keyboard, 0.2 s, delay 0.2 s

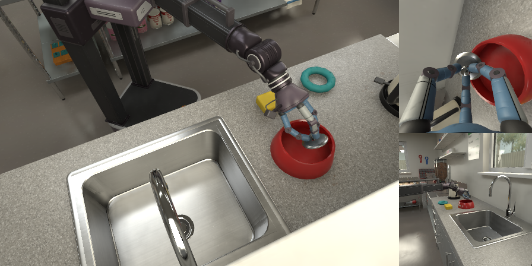R 267 625 404, 52 56 -64, -7 78 62, 16, tips 0 -18 146, 14 8 146, -11 8 146. Camera 917, -5 83 55, 100 6 0

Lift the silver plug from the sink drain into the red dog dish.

> x15
